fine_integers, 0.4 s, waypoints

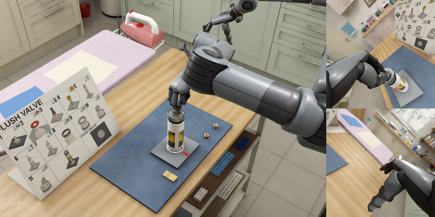R 557 -404 1094, 0 0 -100, 100 0 0, 96, tips 17 -13 122, 29 106 123, 6 107 125, -18 107 121. L 525 53 1098, 0 3 -100, -23 -97 -3, 11, tips 17 -33 123, 25 -61 125, 6 -61 124, -13 -42 57. Base. Camera 143 916 1940, 34 -65 -68, -89 -45 0
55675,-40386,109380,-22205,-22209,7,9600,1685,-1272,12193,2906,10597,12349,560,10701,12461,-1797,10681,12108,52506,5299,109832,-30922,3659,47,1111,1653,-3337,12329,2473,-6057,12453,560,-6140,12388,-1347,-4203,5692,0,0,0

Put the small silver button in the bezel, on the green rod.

55648,-40429,109402,-22205,-22212,1,9600,1682,-1267,12195,2905,10594,12350,560,10698,12462,-1797,10677,12109,52387,4775,109120,-29018,3354,-73,0,1752,-4242,12085,2477,-5569,12303,560,-5814,12263,-1324,-4124,5735,-1,0,-6
